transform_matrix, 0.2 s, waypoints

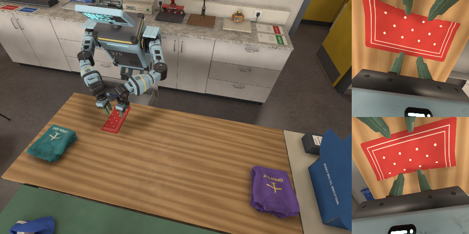R 622 82 858, 0 16 -99, 100 0 0, 34. L 621 182 860, 0 -16 -99, -100 1 0, 34. Base. Camera 1464 700 1865, -66 -11 -74, -20 98 4
right matrix: 0.003 1.000 0.003 0.622 0.987 -0.004 0.160 0.082 0.160 0.003 -0.987 0.858; gripper: 0.034
left matrix: -0.014 -1.000 0.002 0.621 -0.988 0.014 -0.157 0.182 0.157 -0.004 -0.988 0.860; gripper: 0.034
base: 0.000 0.000 0.000

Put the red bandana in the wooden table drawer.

right matrix: 0.003 1.000 0.004 0.624 0.983 -0.004 0.186 0.081 0.186 0.003 -0.983 0.853
left matrix: -0.006 -1.000 0.009 0.623 -0.987 0.004 -0.161 0.181 0.161 -0.010 -0.987 0.853
